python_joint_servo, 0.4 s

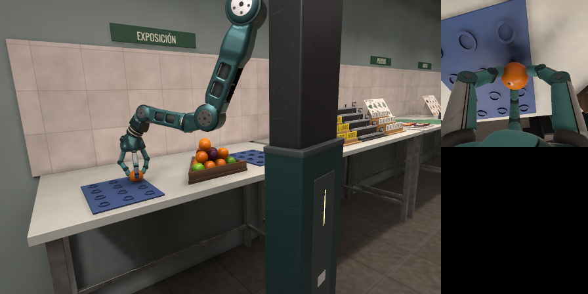R joints -25 17 84 11 -63 163, 494 217 51, 0 0 -100, -76 -65 0, 46, tips 0 -30 152, 28 16 152, -27 16 152. Torso joints 797. Base. Camera -437 603 323, 72 -66 -19, -68 -73 -4
arm.servo_j([-0.442, 0.303, 1.459, 0.193, -1.091, 2.844])
arm.gripper.move(0.046)
arm.move_thumb(0.000, -0.030, 0.152)
arm.move_index(0.028, 0.016, 0.152)
arm.move_middle(-0.027, 0.016, 0.152)
torso.move(0.797)
base.move(0.000, 0.000, 0.000)

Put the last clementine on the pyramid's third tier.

arm.servo_j([-0.373, 0.233, 1.701, 0.220, -1.252, 2.840])
arm.gripper.move(0.031)
arm.move_thumb(0.000, -0.023, 0.150)
arm.move_index(0.016, 0.009, 0.149)
arm.move_middle(-0.016, 0.010, 0.149)
